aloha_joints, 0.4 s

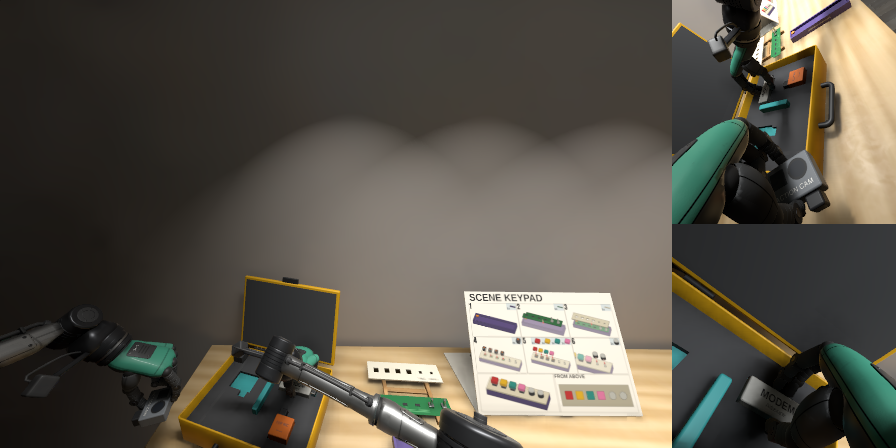R joints 50 10 -60 75 8 -89 82, 569 -43 862, 0 0 -100, 86 -51 0, 30, tips 14 24 124, 24 68 126, 6 69 125, -10 42 56, -22 42 51. L joints 87 46 -100 63 131 -67 -84, 546 241 932, -1 0 -100, -3 100 0, 26, tips 15 -18 124, 15 -72 125, 6 -45 63, -10 -42 56, -22 -42 51. Torso joints 319. Base. Camera 116 -23 1423, 93 -25 -28, -25 -97 1
[1.516, 0.802, -1.749, 1.101, 2.286, -1.169, -1.461, 0.27, 0.015, -0.018, 0.124, 0.015, -0.072, 0.125, 0.006, -0.045, 0.063, -0.010, -0.042, 0.056, -0.022, -0.042, 0.051, 0.878, 0.177, -1.053, 1.308, 0.135, -1.550, 1.423, 0.31, 0.014, 0.024, 0.124, 0.024, 0.068, 0.126, 0.006, 0.069, 0.125, -0.010, 0.042, 0.056, -0.022, 0.042, 0.051, 0.319, 0.000, 0.000, 0.000]

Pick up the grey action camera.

[1.611, 0.781, -1.879, 1.280, 2.209, -0.826, -0.976, 0.11, 0.016, -0.032, 0.122, 0.017, -0.059, 0.123, 0.006, -0.044, 0.063, -0.011, -0.042, 0.057, -0.022, -0.042, 0.051, 0.905, 0.208, -1.020, 1.403, 0.162, -1.637, 1.390, 0.44, 0.014, 0.018, 0.124, 0.024, 0.075, 0.126, 0.006, 0.075, 0.125, -0.010, 0.040, 0.062, -0.021, 0.039, 0.058, 0.320, 0.000, 0.000, 0.000]
